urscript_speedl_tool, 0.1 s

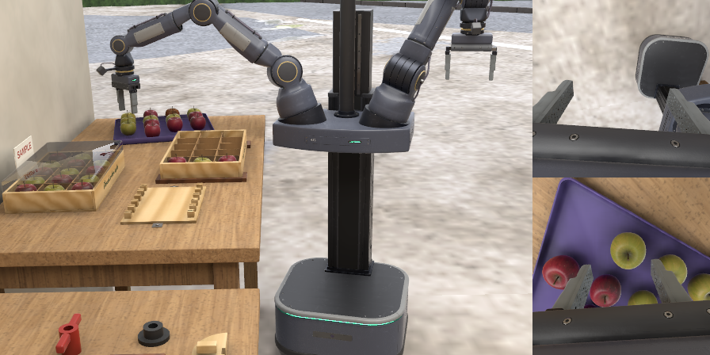R -499 475 2292, 0 100 0, -70 0 72, 68. L 582 326 1922, 0 100 0, -96 0 27, 110. Base. Camera 578, -1 31 95, 100 3 0

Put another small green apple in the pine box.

speedl(in_tool([-0.002, 0.029, 0.031, 0.00, 0.00, 0.00]), a=5) # right
rq_move(97) # right
speedl(in_tool([0.000, 0.000, 0.000, 0.00, 0.00, 0.00]), a=5) # left
rq_move(0) # left
set_base([0.000, 0.000, 0.00])
